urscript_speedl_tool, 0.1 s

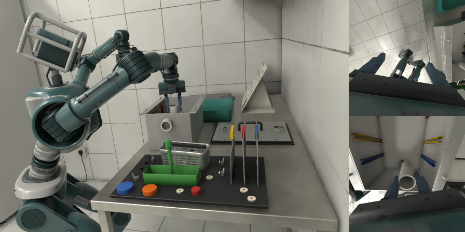R -30 288 1121, 0 100 0, 100 0 1, 39. L -268 162 1441, 0 100 0, 70 0 -72, 110. Base. Camera 464, -3 27 96, 99 10 0

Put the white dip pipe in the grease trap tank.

speedl(in_tool([-0.004, -0.065, 0.039, 0.00, 0.00, 0.00]), a=5) # right
rq_move(255) # right
speedl(in_tool([0.000, 0.000, 0.000, 0.00, 0.00, 0.00]), a=5) # left
rq_move(0) # left
set_base([0.000, 0.000, 0.00])
